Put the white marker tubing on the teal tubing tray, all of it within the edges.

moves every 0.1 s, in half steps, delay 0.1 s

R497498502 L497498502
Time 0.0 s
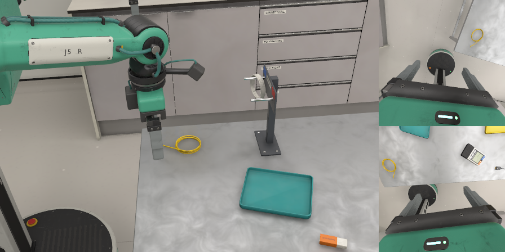C536 R480631420500600500517500401110e399556376 L456620555501600500517499401110e420579640

hold
R500502500502500499500
R503510498504500495500
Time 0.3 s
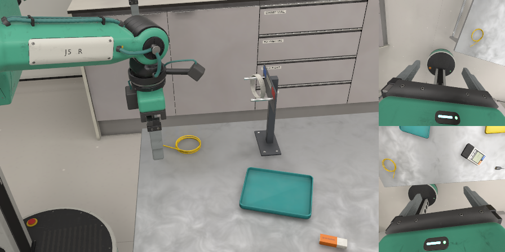C536 R480631420500600500517500401110e399556376 L456620555500600500517499401110e420579640

R506520495507498493500
R511528492509498491500
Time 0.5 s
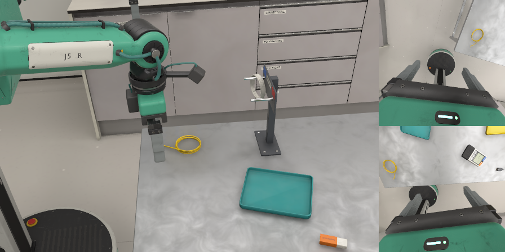C536 R481633419503600502518502402110e399559374 L456620555501600500517499401110e420579640

R515536489512498489500
R517542490515498487500
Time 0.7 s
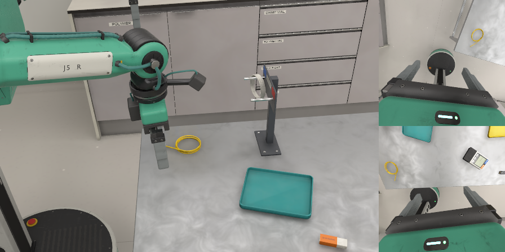C536 R483637418506600507519505402110e398563372 L456620555501600500517499401110e420579640

R513546481511498485500
R502548459501500484500
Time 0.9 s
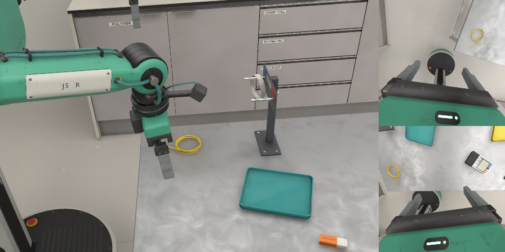C536 R485643416511599511520509402110e396569369 L456620555501600500517499401110e420579640

R495548445494502485500
R492552444491502484500
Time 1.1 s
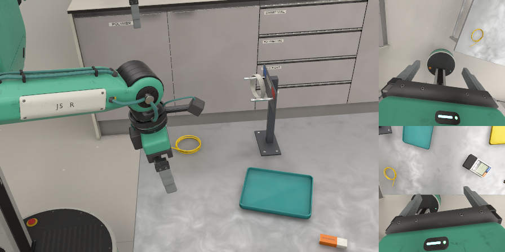C536 R485648410517598510520506402110e392576365 L456620555501600500517499401110e420579640

R493558456490502483500e467576472
R498564470489500481500e472588475
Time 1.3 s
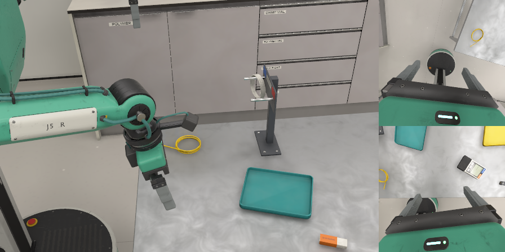C536 R485654404523597506519502402110e388584362 L456620555501600500517499401110e420579640

R505568489490496480500e479598481
R513566511492492479500e492604489
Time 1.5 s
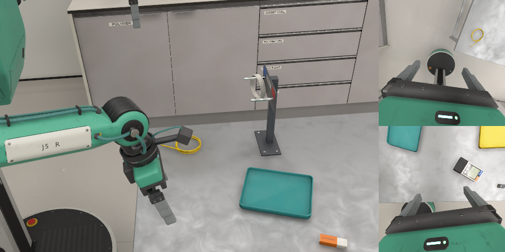C536 R486661402530595504520497402110e386594360 L456620555501600500517499401110e420579640

R519564536492488476500e500616497 Le502500499
R526558560493484473500e514628509
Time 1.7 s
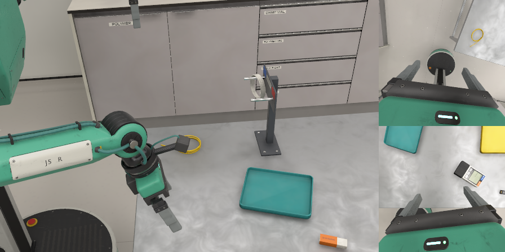C536 R488669405538593502524493403110e386605360 L456619555501600500517499401110e420579640

R539546588493482470500e528628519
R548536594492486469500e541614530
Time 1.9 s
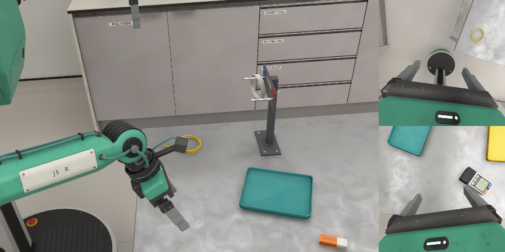C536 R492674414547588503529488405110e389618361 L456620555501600500517500401110e420579640

R556528591491492467500e549600536
R559516595493496466500e559586544
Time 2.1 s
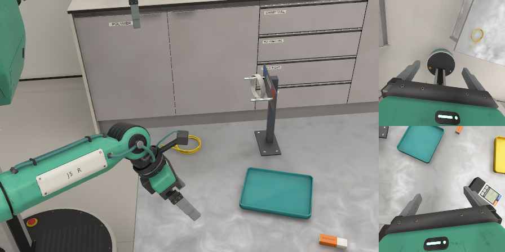C536 R498678423557582502531481407110e394628365 L456620555501600500517500401110e420579640

R559504603493496463500e566574551
R558496608492498461500e570566556
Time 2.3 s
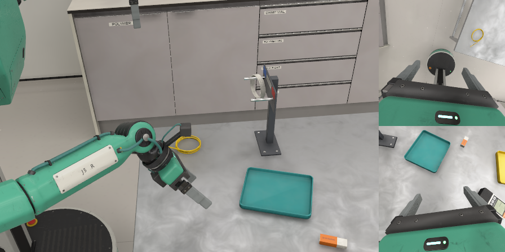C536 R505679434567574501529475408110e400636370 L456620555501600500517500401110e420579640

R555486611495498462500e572554559
R550474617496496461500e573542561
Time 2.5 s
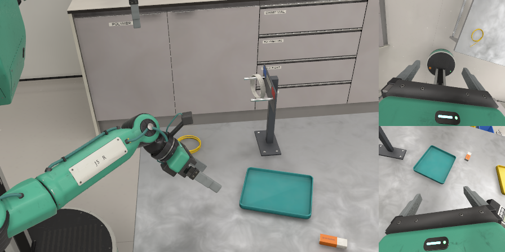C536 R511678445576565500526469409110e408642376 L456620555501600500517500401110e420579640

R541462621498492460500e572532562
R534454629498488460500e570524563
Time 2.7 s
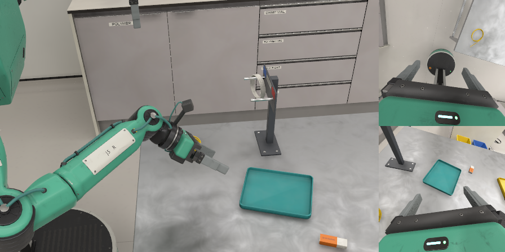C536 R516675458585553501524464410110e416646382 L456620555501600500517500401110e420579640

R522462632499486464500e569522568
R512474639498484470500e568520574
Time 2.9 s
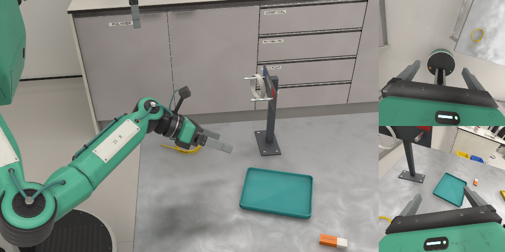C536 R519670472591541506523461411110e423648389 L456620555501600500517500401110e420579640

R501480635498484474500e563516573
R495476627498482474500e558506569
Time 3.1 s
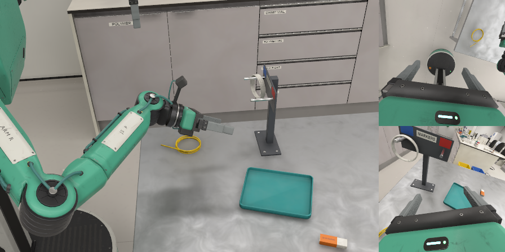C536 R520669487594532511524458413110e430649397 L456620555501600500517500401110e420579640

R490476613498482477500e547504562
R485476599498484480500e541502557
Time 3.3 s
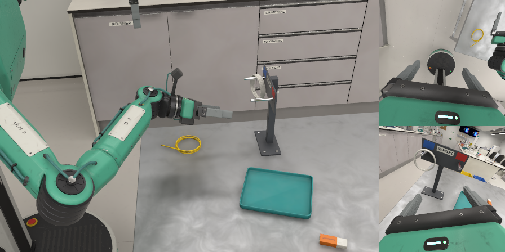C536 R519666499596524517526455415110e435650403 L456620555501600500517499401110e420579640

R483476589499486481500e536498550
R484478571498488484500e529496541
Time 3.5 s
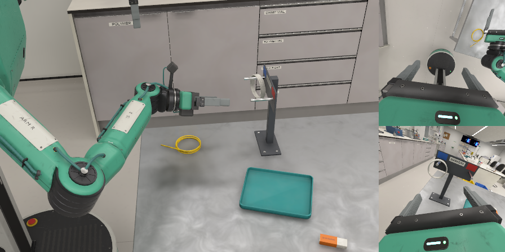C536 R518664509596517521527452416110e439650409 L456620555501600500517500401110e420579640

R486484552499490488500e521496532
R489490535500494493500e514498522
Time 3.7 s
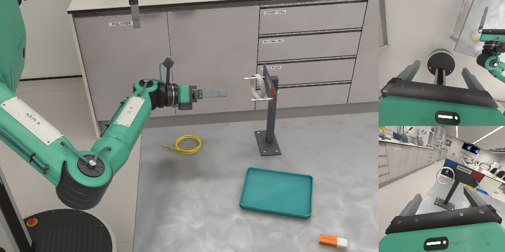C536 R516663515596513525528450418110e441649412 L456620555501600500517499401110e420579640

R494492519e508500514
R496496508500498497500e505500506
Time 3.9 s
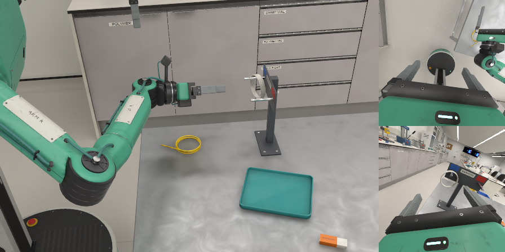C536 R516662517596512526528450418110e442649414 L456620555501600500517499401110e420579640

hold
R499498498500500500500
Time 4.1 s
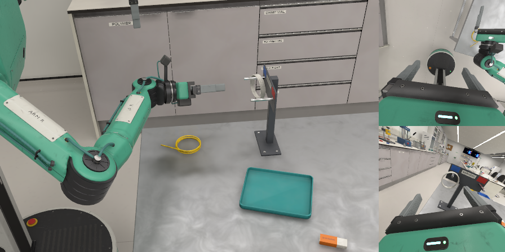C536 R516662517596511526528450418110e442649414 L456620555501600500517499401110e420579640

hold
R503498500500500500460
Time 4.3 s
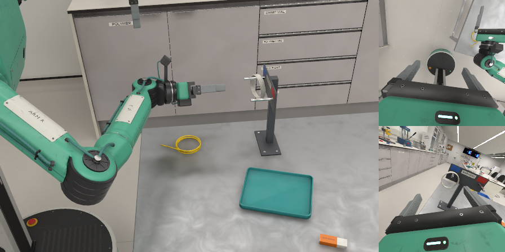C536 R516662517596511526528450418110e442649414 L456620555501600500517499401110e420579640

R524502505500500500460
R544506510498500501460
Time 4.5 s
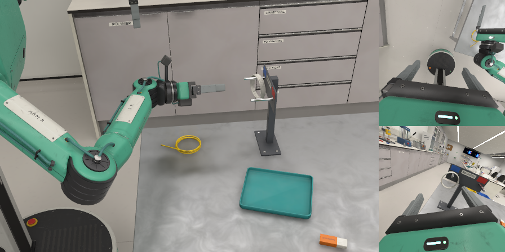C536 R518662518596511526528450418078e443649414 L456620555501600500517499401110e420579640

R558510515500500503460
R564510518500500503468e521492536
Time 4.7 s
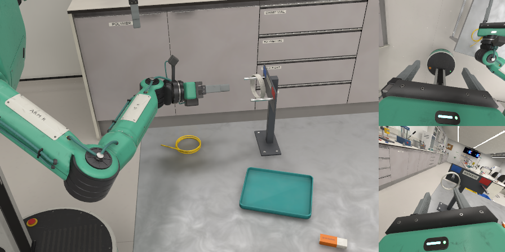C536 R525663519596512526528450418039e444649417 L456620555501600500517499401110e420579640

R566508516e523490538
R561508516498500501500e521492539
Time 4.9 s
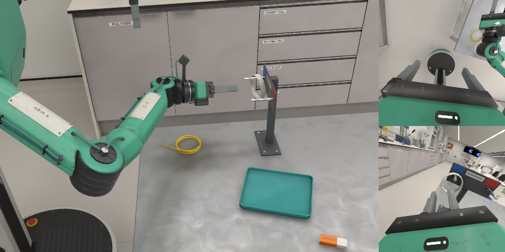C536 R532665521596513526529450418028e446648421 L456620555501600500517499401110e420579640

R555508515
R545504512
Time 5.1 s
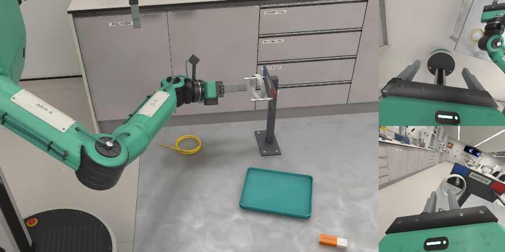C536 R539666522596513526529450418028e448647425 L456620555501600500517499401110e420579640

R538504512501500502500
R530502508
